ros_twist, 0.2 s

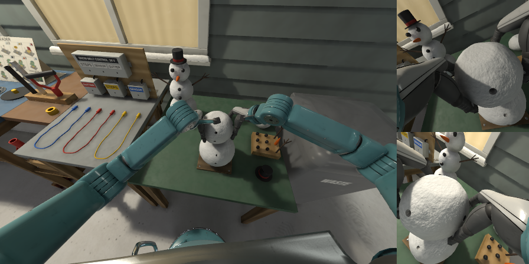R 517 -180 232, 1 31 -95, 100 -2 0, 87, tips 12 -3 125, 18 96 127, 4 101 125. L 516 -65 229, 0 -30 -95, -100 0 0, 89, tips 13 3 125, 19 -100 125, 4 -102 125. Base. Head -6 50. Camera 146 -8 656, 64 -6 -76, -10 -100 0

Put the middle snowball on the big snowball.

right_twist: {linear: {x: -0.015, y: -0.052, z: -0.014}, angular: {x: 0.00, y: 0.00, z: 0.00}}
right_gripper: {position: 0.072}
right_thumb: {thumb_x: 0.000, thumb_y: 0.000, thumb_z: 0.000}
right_index: {index_x: 0.000, index_y: 0.000, index_z: 0.000}
right_middle: {middle_x: 0.000, middle_y: 0.000, middle_z: 0.000}
left_twist: {linear: {x: -0.019, y: -0.052, z: -0.015}, angular: {x: -0.03, y: 0.02, z: 0.05}}
left_gripper: {position: 0.075}
left_thumb: {thumb_x: 0.005, thumb_y: 0.001, thumb_z: 0.004}
left_index: {index_x: -0.003, index_y: 0.005, index_z: 0.000}
left_middle: {middle_x: 0.000, middle_y: 0.000, middle_z: 0.000}
cmd_vel: {linear: {x: 0.000, y: 0.000}, angular: {z: 0.00}}
head: {pan: 0.00, tilt: 0.00}
